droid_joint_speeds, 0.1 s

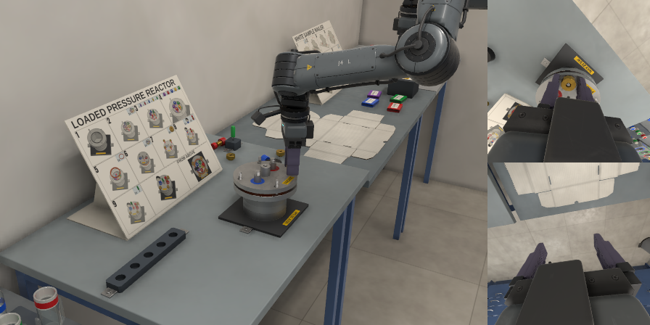R joints -40 12 -7 138 31 -98 -18, 200 -270 1099, 0 0 -100, 0 -100 0, 94. L joints -7 31 -7 91 -69 -58 -72, 319 331 945, 0 -1 -100, -49 87 -1, 36. Torso joints 726. Base. Camera -117 1421 1510, 42 -80 -43, -88 -47 1

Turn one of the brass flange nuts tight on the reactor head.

[0.00, 0.00, 0.00, 0.00, 0.00, 0.01, 0.00, 0.00, -0.18, -0.55, 0.69, 0.02, 0.03, -0.45, 1.42, 0.62, 0.001, 0.000, 0.000, 0.00]
